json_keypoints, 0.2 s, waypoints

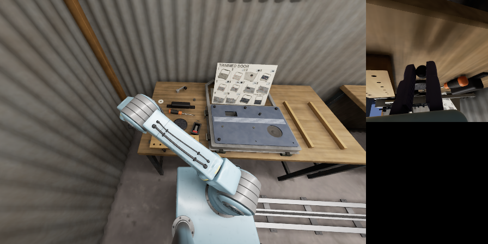R 470 413 37, 17 -37 -91, 91 42 0, 16. Base. Head 0 55. Camera 12 185 740, 57 0 -82, 0 -100 0
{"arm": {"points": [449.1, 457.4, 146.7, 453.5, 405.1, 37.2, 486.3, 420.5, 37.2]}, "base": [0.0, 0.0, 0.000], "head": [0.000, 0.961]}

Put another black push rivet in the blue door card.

{"arm": {"points": [449.1, 426.1, 195.5, 458.4, 382.3, 83.7, 476.5, 390.8, 83.7]}}
